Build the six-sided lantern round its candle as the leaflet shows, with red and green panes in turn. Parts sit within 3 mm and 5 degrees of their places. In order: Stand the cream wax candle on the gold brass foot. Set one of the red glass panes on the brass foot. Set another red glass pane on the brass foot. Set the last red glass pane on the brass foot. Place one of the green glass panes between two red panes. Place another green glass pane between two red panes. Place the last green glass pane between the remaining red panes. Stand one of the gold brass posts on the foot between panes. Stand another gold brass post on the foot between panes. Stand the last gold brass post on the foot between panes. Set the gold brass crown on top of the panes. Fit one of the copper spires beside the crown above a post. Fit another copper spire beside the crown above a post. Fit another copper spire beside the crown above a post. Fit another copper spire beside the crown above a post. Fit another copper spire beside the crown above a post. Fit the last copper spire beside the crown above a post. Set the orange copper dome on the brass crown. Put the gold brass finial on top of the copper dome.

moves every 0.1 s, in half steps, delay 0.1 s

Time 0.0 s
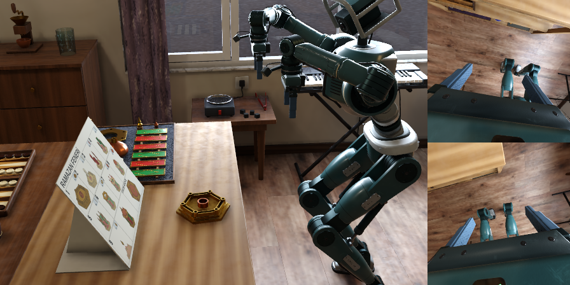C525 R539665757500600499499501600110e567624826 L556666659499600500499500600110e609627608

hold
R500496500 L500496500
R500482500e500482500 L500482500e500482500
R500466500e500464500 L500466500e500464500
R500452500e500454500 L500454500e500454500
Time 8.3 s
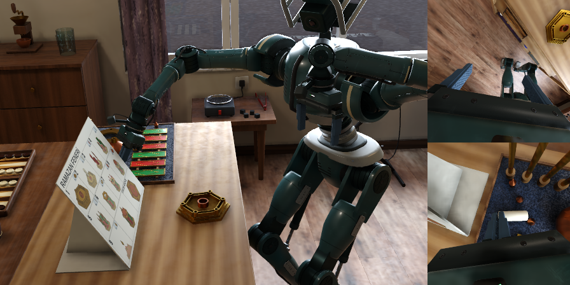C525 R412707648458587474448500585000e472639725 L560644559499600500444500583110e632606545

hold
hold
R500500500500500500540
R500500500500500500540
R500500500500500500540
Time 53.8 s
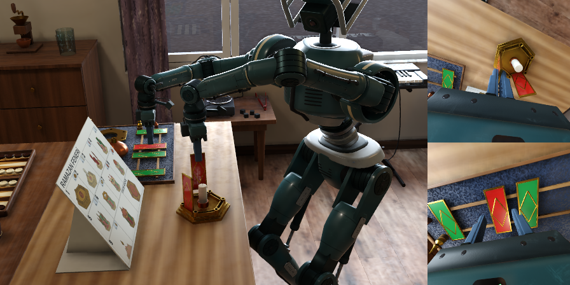C525 R433709704500600500506500400056e490657753 L480685612501600500518500402004e545605582

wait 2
L500502500
L499506502
L497510500
L497510500
L498508499
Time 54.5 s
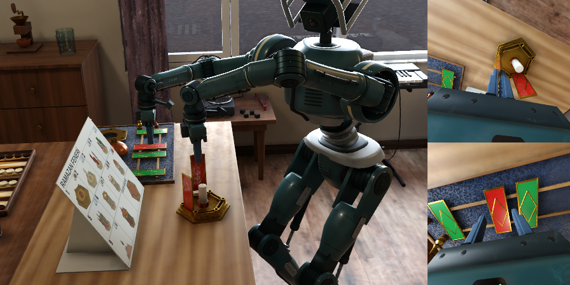C525 R433709704500600500506500400056e490656753 L480686612501600500518500402004e544606582

L501504496
L502502491
L502500491
L501500493
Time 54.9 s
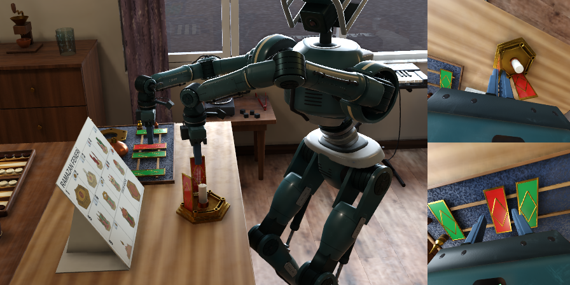C525 R433709704500600500506500400056e490656753 L480687611501600500518500402004e544607582

L501502496
L501504498
L500506500
L500508500
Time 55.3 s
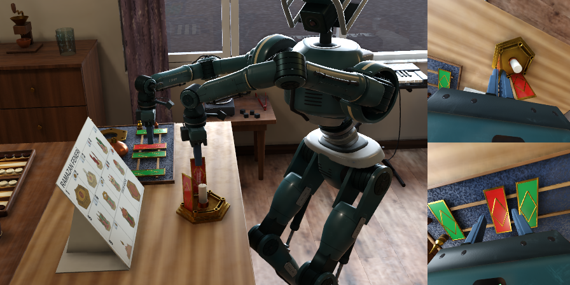C525 R433709704500600500506500400056e490656753 L480688610501600500518500402004e544607581

L500510500
L500510500
L499510502
L499510502
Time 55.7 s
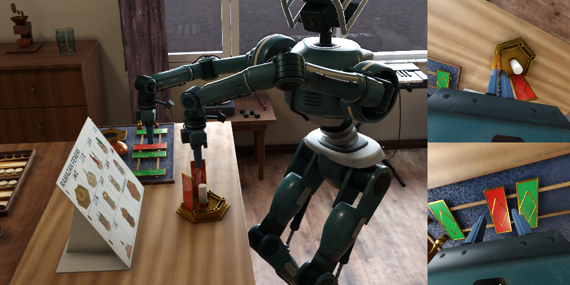C525 R433709704500600500506500400056e490656753 L480690610501600500518500402004e544608581

L500510500
L500500500
hold
hold
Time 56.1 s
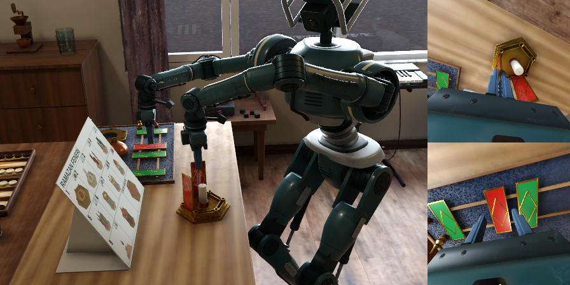C525 R433709704500600500506500400056e490656753 L480691611501600500518500402004e544608581

hold
hold
hold
R500516500 L500500500500500500510
R500534500 L500500500500500500507
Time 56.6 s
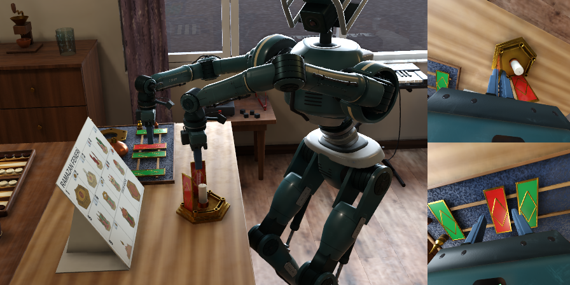C525 R433709704500600500506500400056e490657753 L480691611501600500518500402004e544608581

R500540500
R500534500
R501518498
hold
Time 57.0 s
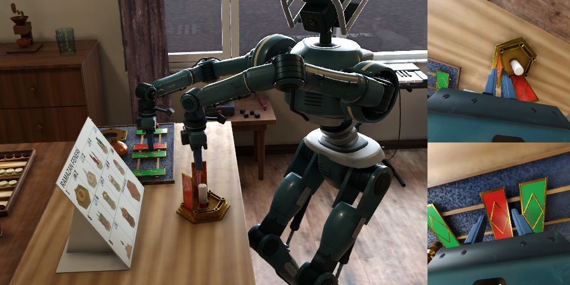C525 R433717704501600500506500400056e490659752 L480691611501600500518500402011e544608581

R500500500
R499500502500500500460
R500500500500500500460
R500500500500500500460
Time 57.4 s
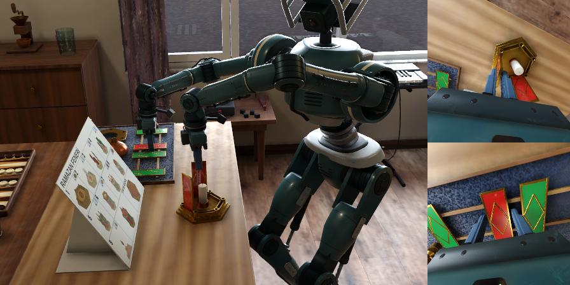C525 R433717704500600500506500400050e490659752 L480691611501600500518500402011e544608581

R500500500500500500460
R500500500500500500490
R500500500500500500490
R500500500500500500490
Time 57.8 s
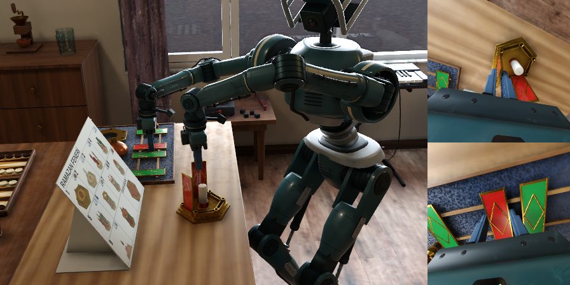C525 R433717704500600500506500400045e490659752 L480691611501600500518500402011e544608581

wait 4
R500480500 L500500500500500500513
R501460498
R510442487492506497500 L500492500
R522434469485514491500 L500484500
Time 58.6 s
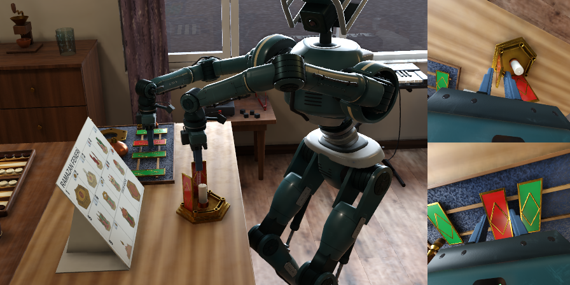C525 R434712703501600500505500400045e490658753 L480691611501600500518500402024e544608581

R539424447475522483500 L500476500
R554420428467528474500 L500470500
R560424423463532469500 L500462500
R559434421463534466500 L500454500
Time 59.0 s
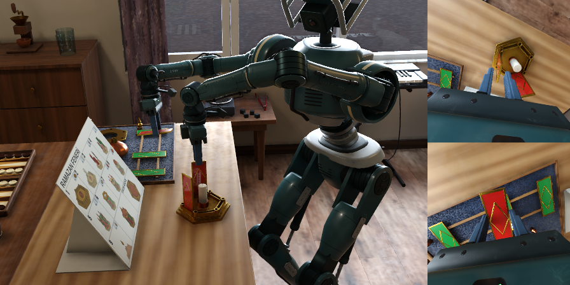C525 R443695691512597478486480403045e490655754 L480685611501600500518500402024e545606581

R557444423463532463500 L501450508500496500500
R555450426464532459500 L502446517499494502500
R552458429465530457500 L505442526499490502500
R551462431466528456500 L507438536500486500500
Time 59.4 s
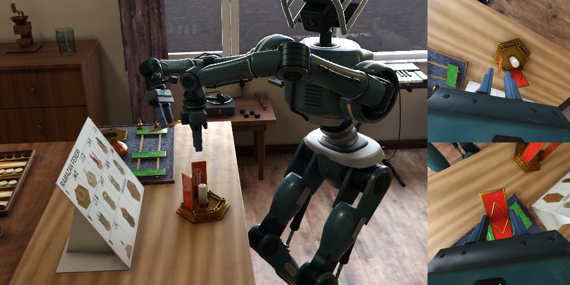C525 R455683675528581449456463418045e491655755 L481674613500600500521500402024e547601582

R550468432468526453500 L509438547500484500500
R549472434470524451500 L508438555500482500500
R550478432470520451500 L510442556500480500500
R552482434471518449500 L511448551500482500500
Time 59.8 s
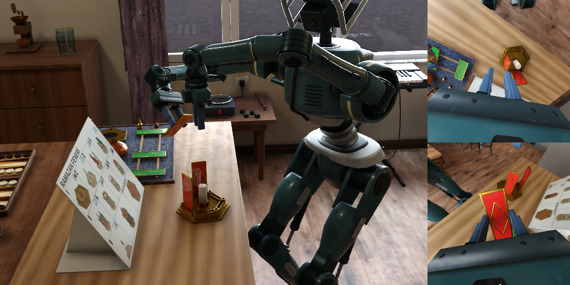C525 R465677660540554426430466437045e493659755 L483660623500600500534500406024e549594588

R553488432471514447500 L509454547500482500500
R554494431473512446500e518566476 L507464546500484500500
R558500426475508448500 L506496535500488500500
R557500427477506454500 L502526520500492500500
